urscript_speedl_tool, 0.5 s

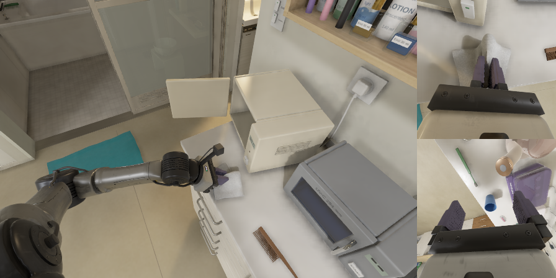R 485 349 -323, 0 100 0, 97 0 23, 94. L 41 595 313, 75 64 17, 22 0 -97, 12. Base. Head 49 52. Camera 644, 0 78 62, 100 0 0

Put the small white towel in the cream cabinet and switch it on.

speedl(in_tool([0.000, 0.000, 0.000, 0.00, 0.00, 0.00]), a=5) # right
rq_move(0) # right
speedl(in_tool([0.058, -0.143, -0.032, -0.18, 0.53, 0.06]), a=5) # left
rq_move(236) # left
set_base([0.000, 0.000, 0.000])
set_head([0.00, 0.00])
